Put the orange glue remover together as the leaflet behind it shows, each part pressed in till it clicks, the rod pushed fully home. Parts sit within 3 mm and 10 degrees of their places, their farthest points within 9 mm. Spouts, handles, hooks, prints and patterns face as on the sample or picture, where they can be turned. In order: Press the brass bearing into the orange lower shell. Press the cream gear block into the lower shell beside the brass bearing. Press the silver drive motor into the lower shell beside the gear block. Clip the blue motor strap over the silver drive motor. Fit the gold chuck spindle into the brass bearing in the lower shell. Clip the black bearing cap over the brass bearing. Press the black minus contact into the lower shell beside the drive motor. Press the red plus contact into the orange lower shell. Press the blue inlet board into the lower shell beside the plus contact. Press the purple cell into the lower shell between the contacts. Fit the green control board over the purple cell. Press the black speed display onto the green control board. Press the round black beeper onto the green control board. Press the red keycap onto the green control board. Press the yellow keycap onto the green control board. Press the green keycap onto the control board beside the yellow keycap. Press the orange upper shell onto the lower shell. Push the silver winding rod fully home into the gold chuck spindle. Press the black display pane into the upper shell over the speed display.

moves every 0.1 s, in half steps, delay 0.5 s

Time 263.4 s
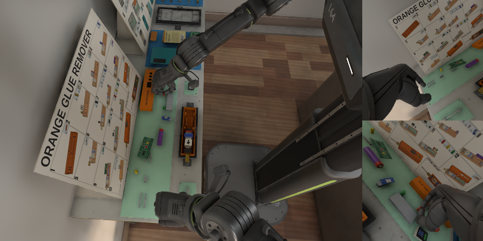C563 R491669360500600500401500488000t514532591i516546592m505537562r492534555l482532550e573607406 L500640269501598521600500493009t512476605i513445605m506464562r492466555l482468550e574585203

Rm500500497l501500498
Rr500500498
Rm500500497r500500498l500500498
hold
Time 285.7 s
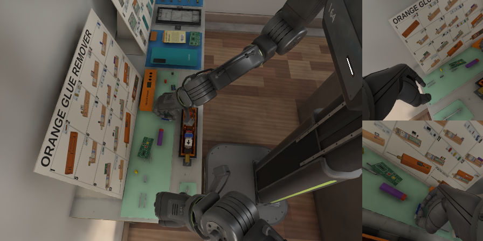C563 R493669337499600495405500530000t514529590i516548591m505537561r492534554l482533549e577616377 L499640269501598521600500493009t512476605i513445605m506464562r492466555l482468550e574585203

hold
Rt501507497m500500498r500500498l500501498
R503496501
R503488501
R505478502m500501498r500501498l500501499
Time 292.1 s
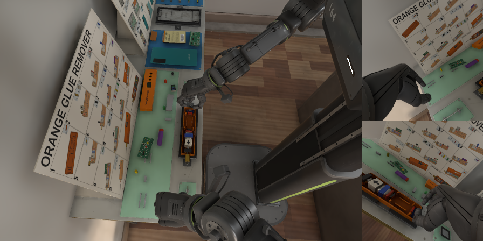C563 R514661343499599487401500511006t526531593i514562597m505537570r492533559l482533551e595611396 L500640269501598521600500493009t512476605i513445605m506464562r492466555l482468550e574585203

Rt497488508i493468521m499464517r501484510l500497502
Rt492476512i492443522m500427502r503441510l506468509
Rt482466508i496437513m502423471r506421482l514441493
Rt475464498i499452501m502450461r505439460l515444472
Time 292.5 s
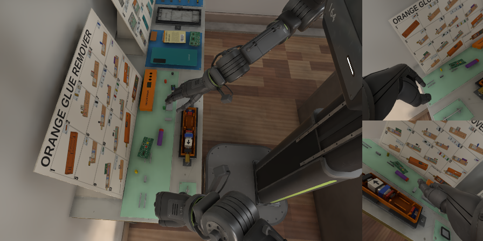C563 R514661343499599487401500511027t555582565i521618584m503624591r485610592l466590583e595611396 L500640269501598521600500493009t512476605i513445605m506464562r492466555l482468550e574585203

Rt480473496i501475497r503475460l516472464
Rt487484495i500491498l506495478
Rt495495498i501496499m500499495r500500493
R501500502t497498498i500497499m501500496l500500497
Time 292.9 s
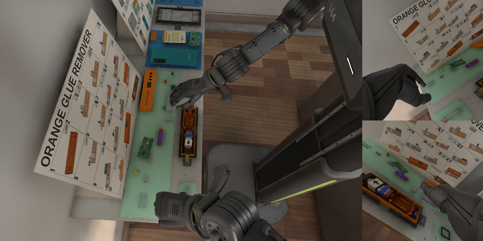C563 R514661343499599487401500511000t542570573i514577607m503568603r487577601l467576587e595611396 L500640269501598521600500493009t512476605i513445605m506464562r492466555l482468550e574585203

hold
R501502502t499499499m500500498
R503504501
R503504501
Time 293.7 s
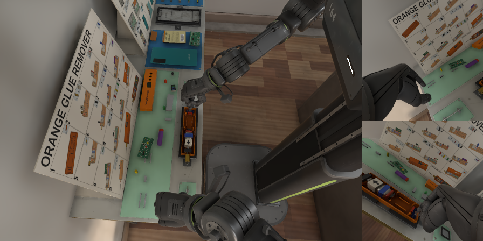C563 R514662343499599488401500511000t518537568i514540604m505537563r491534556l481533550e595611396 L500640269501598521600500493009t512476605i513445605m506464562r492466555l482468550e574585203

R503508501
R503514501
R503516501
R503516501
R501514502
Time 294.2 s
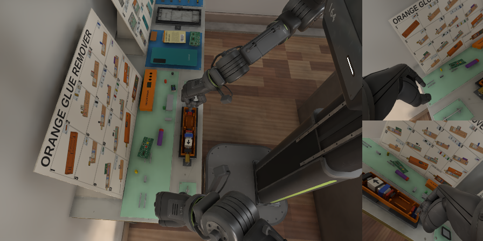C563 R514662343499599487401500511000t518537568i515540604m505536562r491534556l481533550e595612396 L500640269501598521600500493009t512476605i513445605m506464562r492466555l482468550e574585203

R501512502
R501510502
R503510501
hold
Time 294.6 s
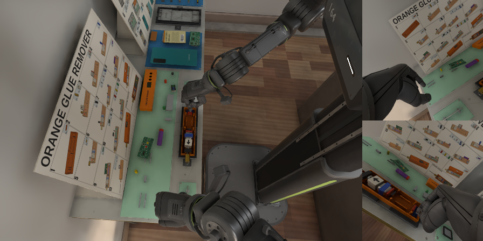C563 R514664343499599488401500511000t518537568i515540604m505536562r491534556l481533550e595612395 L500640269501598521600500493009t512476605i513445605m506464562r492466555l482468550e574585203

R504512501
hold
hold
hold
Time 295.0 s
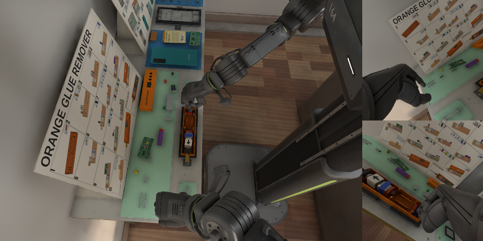C563 R514665343498599487401500511000t518537568i515538604m505536562r491534556l481533550e595612395 L500639269501598521600500493009t512476605i513445605m506464562r492466555l482468550e574585203

R504514501
R504516501
R504518501i499504501
R504520501
hold
R504518501
Ri499505502
Ri499506502
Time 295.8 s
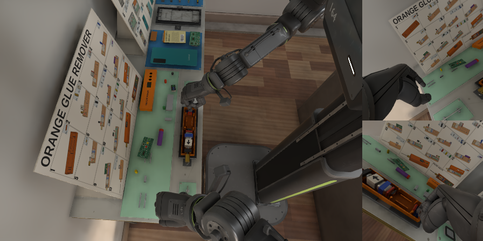C563 R513666343498599487401499511000t518537568i515537604m505536562r491534556l481533550e595612395 L500639269501598521600500493009t512476605i513445605m506464562r492466555l482468550e574585203

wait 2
R504516501i499507502
R504512501e496500506
R504500501i499508502
R504484501
R503462501i499508502
R503444501
R503446501i500501500
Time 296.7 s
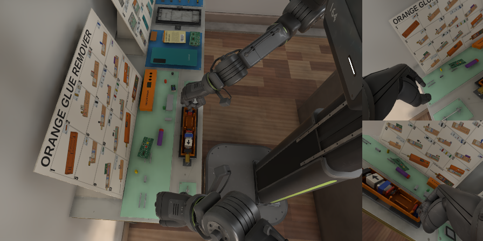C563 R513666343498599487401499511000t518536568i515537603m505536562r491534556l481533550e595612395 L500639269501598521600501493009t512476605i513445605m506464562r492466555l482468550e574585203

R503462501i500499500
R503480501
hold
hold
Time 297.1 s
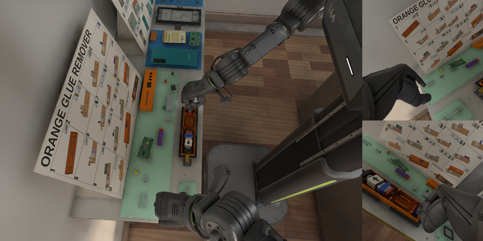C563 R514662343499599487401500511000t518537568i514542605m505536562r491534556l481533550e594612396 L499640269501598521600500493009t512476605i513445605m506464562r492466555l482468550e574585203

hold
hold
Rt500500502i500502501
Rt499498515i498514503
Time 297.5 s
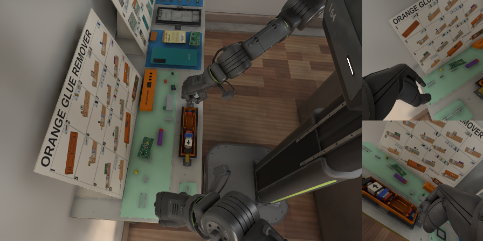C563 R514657343499599488401500511000t518537568i515540605m505536562r491534556l481533550e594611397 L500639269501598521600500493009t512476605i513445605m506464562r492466555l482468550e574585203

Rt497484531i498528503
Rt495465534i498538501l501500500
Rt496456521i500534497
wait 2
Rt500494498i500508497
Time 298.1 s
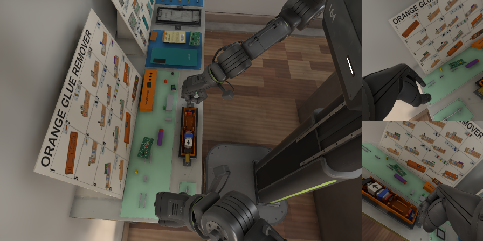C563 R514657343499599488401500511000t518537577i514548607m505536562r491534556l481533550e594611397 L500639269501598521600500493009t512476605i513445605m506464562r492466555l482468550e574585203

hold
hold
hold
hold
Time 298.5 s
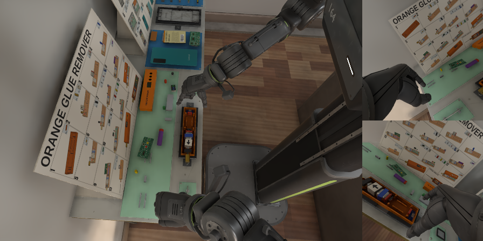C563 R514657343499599488401500511053t513494604i513582606m505536562r491534556l482533550e594611397 L499639269501598521600500493009t512476605i513445605m506464562r492466555l482468550e574585203

R500500500t500508500i500495499
R497500499t500513496i500489492
R486504490502500499500t500516489i500488490
R470508481504500501500t500513488i500490487
R446514466508502499500t500511491i500490492
R427518454513504500500t501511496i501489496
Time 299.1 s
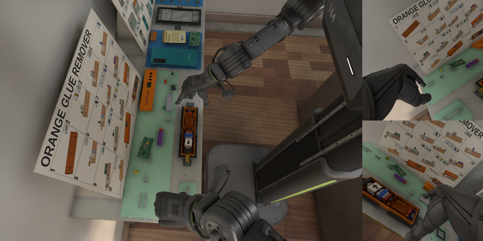C563 R514657343499599488401500511059t513490603i513585605m505536562r491534556l482533550e594611397 L500640269501598521600500493009t512476605i513445605m506464562r492466555l482468550e574585203

R413522446515504499500t501510498i501490499
R408522443515504499500t500504499i500495500
R419520450513504500500t500501500i501495500
R437514460510504499500t500504500e431500442
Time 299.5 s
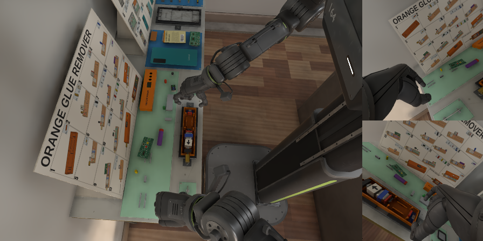C563 R511658341499599489401500511032t513509593i513570593m505536562r491534556l482533550e591613393 L500639269501598521600500493009t512476605i513445605m506464562r492466555l482468550e574585203

R459508474506502500500t500501500
R478504486t500503500i500499500
Rt500499500i500498500
Rt500503499i500495499m500500498r500500498l500501499
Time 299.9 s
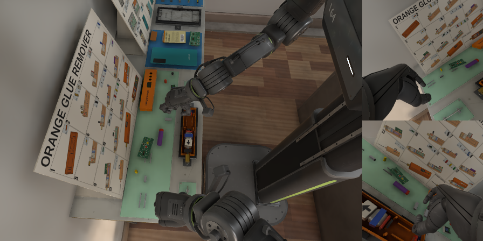C563 R500661335500600495401500513017t514518590i514560591m505536562r491534556l482533550e581615383 L499640269501598521600500493009t512476605i513445605m506464562r492466555l482468550e574585203

Rt501500500i499500500m501500500r501500500l501500500
Rt500503499i500498499r500500499
Rt500501501i499502501m500500501r500500501l500500501
hold
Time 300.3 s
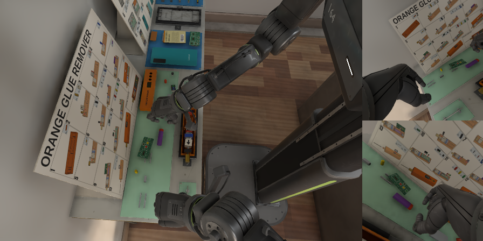C563 R491663329500600500401500515014t514520590i515557591m505536562r491534556l482533550e572615376 L499640269501598521600500493009t512476605i513445605m506464562r492466555l482468550e574585203

Ri500502501
Ri500501500
hold
hold
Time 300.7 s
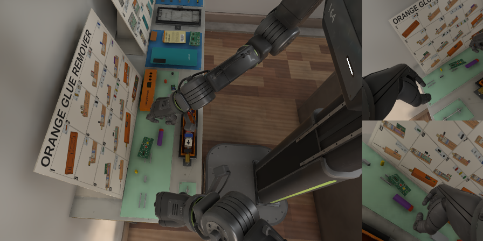C563 R491663329500600500401500515010t514523590i515554591m506536562r492534555l482533550e572615376 L500640269501598521600500493009t512476605i513445605m506464562r492466555l482468550e574585203

R502500499
R500500494
R497502480
R494504466500502500500
R493508456
R492514454
R496520463
R498526477
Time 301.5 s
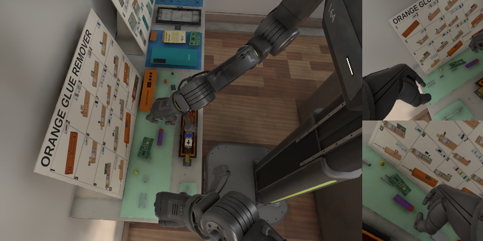C563 R491664328500600500401500515011t514523591i514556592m505536562r492534555l482533550e572615375 L500640269501598521600500493009t512476605i513445605m506464562r492466555l482468550e574585203

R501526491
R501524497
R501518502
hold
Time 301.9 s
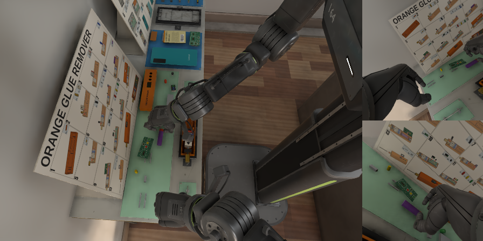C563 R489666321500600500401500515011t514523591i514556592m505536562r492534555l482533550e569615369 L499640268501598521600500493009t512476605i513445605m506464562r492466555l482468550e574585203

hold
hold
hold
Rt500505500i500495500
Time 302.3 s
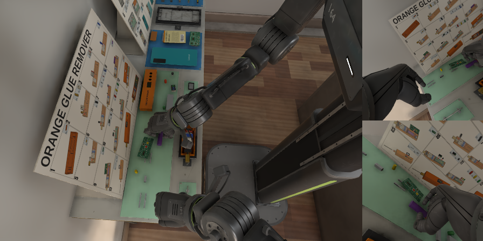C563 R489669320500600500401500516011t514523591i514556592m505536562r492534555l482533550e569615367 L500640269501598521600500493009t512476605i513445605m506464562r492466555l482468550e574585203

hold
Ri501495500
Ri501495500
Ri501495500
Rt500498499i500498499
R503500501t501502497i500497497m500500499r500500498l501500498
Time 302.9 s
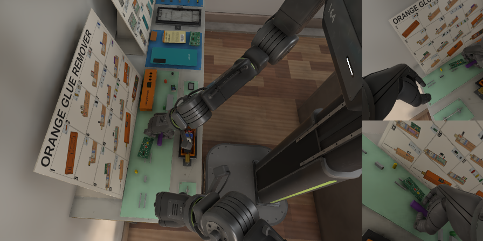C563 R489670320500600500401500515008t514525591i515554592m505536562r492534555l482533550e569615367 L500640269501598521600500493009t512476605i513445605m506464562r492466555l482468550e574585203

Rt501505496i501495496m500500497
Rr500500497
Rt501507498i501494498m500500497l501500498
Rm500500497r500500498
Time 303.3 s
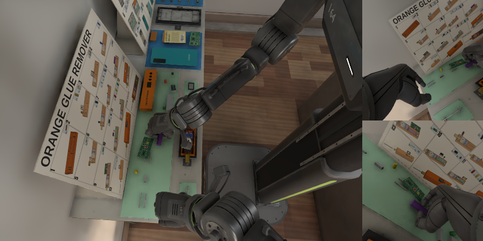C563 R489670320500600500401500515004t514527591i515550593m505536562r492534555l482533550e569615367 L499640269501598521600500493009t512476605i513445605m506464562r492466555l482468550e574585203

Rr500500498l500500498
Rt501507497i501493497m500500497r500500498l500500498
hold
Rm500500498r500500498l500500498
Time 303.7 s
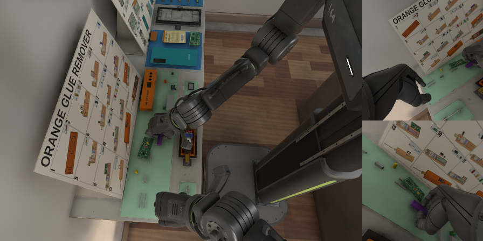C563 R489670320500600500401500515004t515526590i515550591m505536560r492534553l482533549e569615367 L499640269501598521600500493009t512476605i513445605m506464562r492466555l482468550e574585203

hold
R503498501m500501498r500501498l500501498
R503492501
R503484501
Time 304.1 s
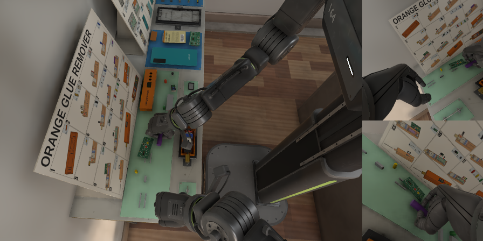C563 R489670320500600500401500515004t515527590i515550592m505536556r492534551l482533546e569615367 L500640269501598521600500493009t512476605i513445605m506464562r492466555l482468550e574585203

R505470502
R509456507502500499500t500507497r499501499l500501499
R527450516504500501500
R552456528508498499500e535506534
R580468542510496499500e556508550
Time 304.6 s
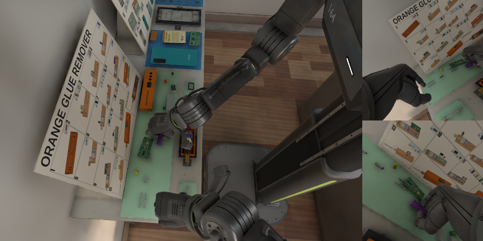C563 R489670320500600500401500515004t515527590i515550592m505537553r492534548l482534544e569615367 L499640269501598521600500493009t512476605i513445605m506464562r492466555l482468550e574585203

R601482554512496498500e572506562
R606494556512496498500
R596502551512496498500
R571506539
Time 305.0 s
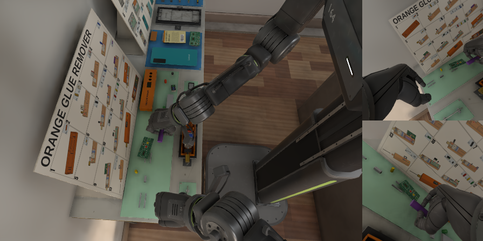C563 R491664321500600501401500515005t515527590i515550592m505537553r491535547l482535543e570615368 L499640269501598521600500493009t512476605i513445605m506464562r492466555l482468550e574585203

R544506523506498498500
R523504511
hold
R505500502502500499500
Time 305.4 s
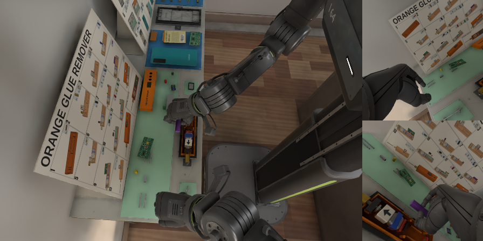C563 R507661330501600508401500513004t514527590i515550592m505537553r491535547l482535543e583616378 L500639269501598521600500493009t512476605i513445605m506464562r492466555l482468550e574585203

hold
hold
hold
hold
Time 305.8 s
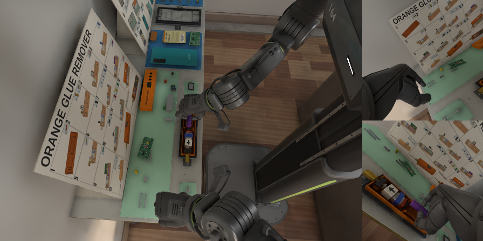C563 R512662332501599510401500512004t514527590i515550592m505537553r491535547l482535543e587616381 L499640269501598521600500493009t512476605i513445605m506464562r492466555l482468550e574585203

hold
Ri502492495r500501499
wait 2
R503500503
R501504504
R502508506498500501500
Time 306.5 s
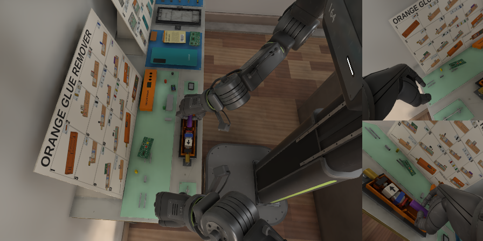C563 R512662332502599511401500512004t514527590i515550592m505537553r491535547l482535543e587616381 L499640269501598521600500493009t512476605i513445605m506464562r492466555l482468550e574585203

R502512506
R502512506498502501500
R503510501
R502506499
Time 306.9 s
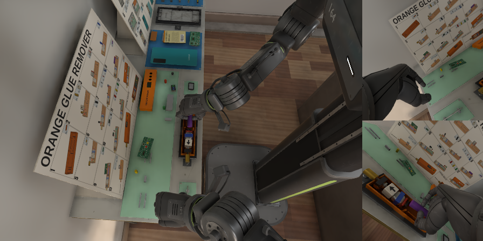C563 R512662332502599511401500512004t514526591i516549592m505537553r491536547l482535543e587616381 L499640269501598521600500493009t512476605i513445605m506464562r492466555l482468550e574585203

R501504497498500501500
R502502499496500501500
R503502501492500503500
R503504503488500502500
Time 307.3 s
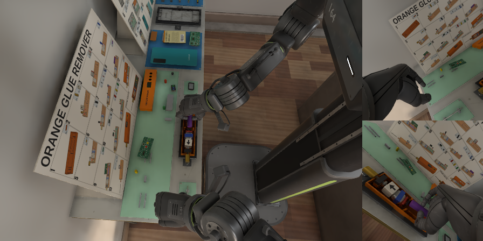C563 R512664333501599510401500513004t514526591i516549592m505537553r491536547l482535543e587616381 L499640269501598521600500493009t512476605i513445605m506464562r492466555l482468550e574585203

R503506503486500503500
R503508503488500502500
R501510504490500501500
R501512504492500501500
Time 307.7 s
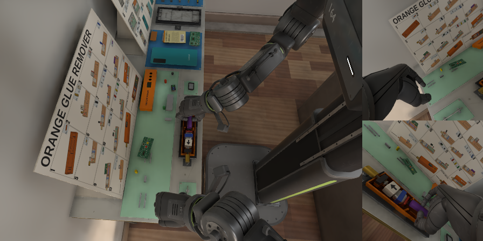C563 R512665333501600510401500513004t514526591i516549592m505537553r491536547l482535543e587616381 L499640269501598521600500493009t512476605i513445605m506464562r492466555l482468550e574585203

R501510504
R501508502
hold
R503502501
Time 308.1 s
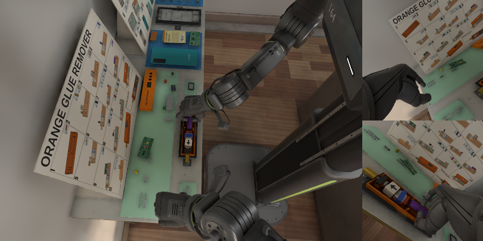C563 R512666333500600503401500513004t514526591i516549592m505537553r491536547l482535543e589615383 L499640269501598521600500493009t512476605i513445605m506464562r492466555l482468550e574585203

hold
hold
Rt501503499i500496498
Rt500499500i500499500
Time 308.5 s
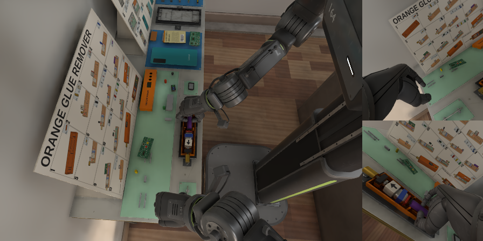C563 R512667333500600500401500513004t514526591i516549592m505537553r491536547l482535543e589615384 L499640269501598521600500493009t512476605i513445605m506464562r492466555l482468550e574585203

Ri500501500
Rt500498500i500502500
hold
R501498502
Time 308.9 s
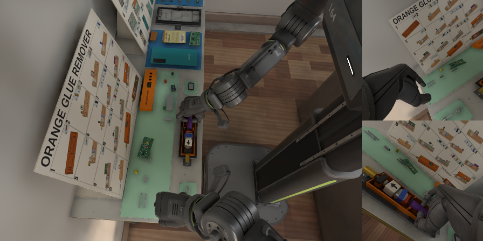C563 R512667333500600500401500513005t514526591i516549592m505537553r491536547l482535543e589615384 L500640269501598521600500493009t512476605i513445605m506464562r492466555l482468550e574585203

R501494502
R501488504
R503486503i500502500m500500501r500500501l500500501
R504488505t500502500m500499505r500499503l500499503
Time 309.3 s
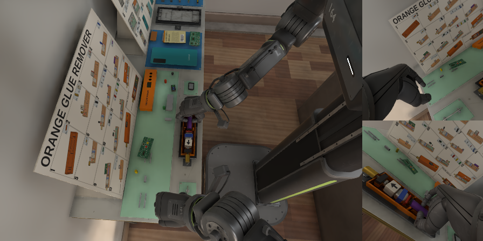C563 R512667333500600500401500513006t515525590i516550591m505537553r491536547l482535543e589615384 L500640269501598521600500493009t512476605i513445605m506464562r492466555l482468550e574585203

R503492503i499501500m500500505r500497504l501498503
Rm500500505r500499505l500499503
Rm500500505
Rr500500502l500500501
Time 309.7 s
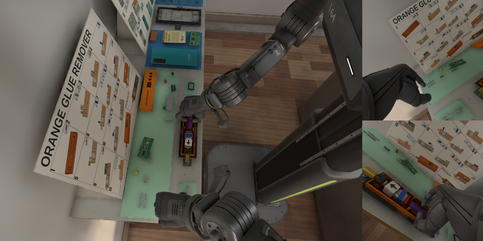C563 R512667333500600500401500513008t515524590i516551591m505537553r491536547l482535543e589615384 L499640269501598521600500493009t512476605i513445605m506464562r492466555l482468550e574585203

Rm500500502r500500502l500500501
Rm500500501
Rr500500502l500500501
Rt500504500i501495500m500500501r500500502l501499503
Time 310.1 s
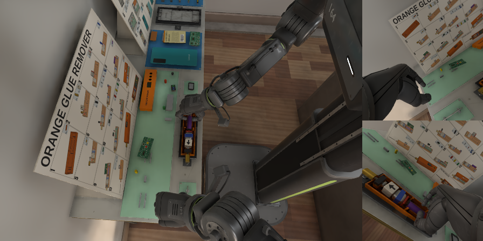C563 R512665333500600500401500513006t515526591i515552591m505537559r491534552l482533546e589615384 L500640269501598521600500493009t512476605i513445605m506464562r492466555l482468550e574585203

hold
Rt500504500
Rt500503500i500495500
Rt500503500i500495500
Rt500503500i500495500
Rt500504500
